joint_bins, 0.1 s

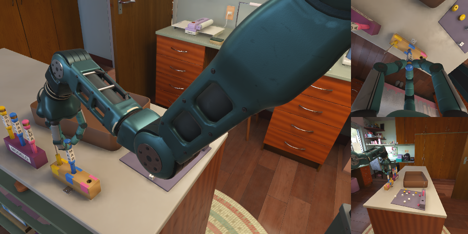R joints 23 25 85 8 -71 168, 551 -186 164, 1 -1 -100, -98 20 -1, 13, tips 0 -15 152, 12 7 152, -12 7 152. Torso joints 792. Base. Camera 158 244 614, 20 -80 -56, -96 -28 6

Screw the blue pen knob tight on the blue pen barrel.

128 128 128 128 128 128 26 128 123 130 135 132 131 121 132 131 128 128 128 128
